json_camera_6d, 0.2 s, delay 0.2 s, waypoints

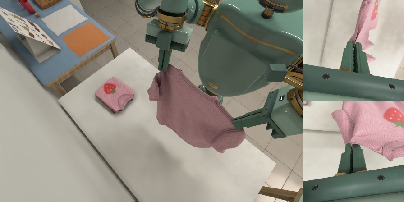R 36 -107 455, -9 68 72, 92 34 -21, 3. L 222 54 369, -42 38 82, 64 -51 57, 3. Base. Camera 948, -2 -42 -91
{"right": {"position": [0.036, -0.107, 0.455], "rotation": [0.387, -0.646, 0.658, 0.918, 0.339, -0.208], "gripper": 0.003}, "left": {"position": [0.222, 0.054, 0.369], "rotation": [-0.640, -0.768, 0.031, 0.644, -0.513, 0.567], "gripper": 0.003}, "base": [0.000, 0.000, 0.000]}

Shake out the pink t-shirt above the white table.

{"right": {"position": [0.031, -0.103, 0.455], "rotation": [0.387, -0.647, 0.657, 0.918, 0.339, -0.207], "gripper": 0.004}, "left": {"position": [0.217, 0.059, 0.370], "rotation": [-0.625, -0.779, 0.057, 0.660, -0.487, 0.572], "gripper": 0.002}, "base": [0.000, 0.000, 0.000]}
